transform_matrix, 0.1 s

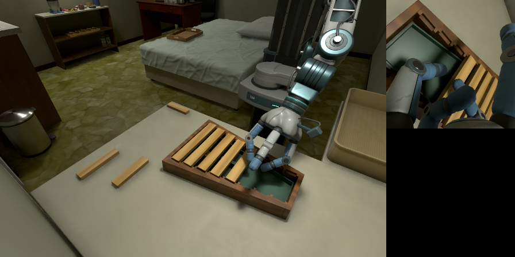R 567 196 80, 61 -12 -78, 5 -98 19, 21, tips 0 -22 157, 107 0 151, 0 18 158, 23 0 98. Base. Camera 973 308 507, -59 -51 -63, -64 76 -1
matrix: 0.792 0.045 0.609 0.567 0.152 -0.981 -0.124 0.196 0.591 0.191 -0.784 0.080; gripper: 0.021; thumb: 0.000 -0.022 0.157; index: 0.107 0.000 0.151; middle: 0.000 0.018 0.158; ring: 0.023 0.000 0.098
base: 0.000 0.000 0.000

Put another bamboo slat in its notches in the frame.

matrix: 0.797 0.047 0.602 0.579 0.141 -0.984 -0.111 0.176 0.587 0.173 -0.791 0.101; index: 0.106 0.000 0.151; middle: 0.000 0.019 0.158
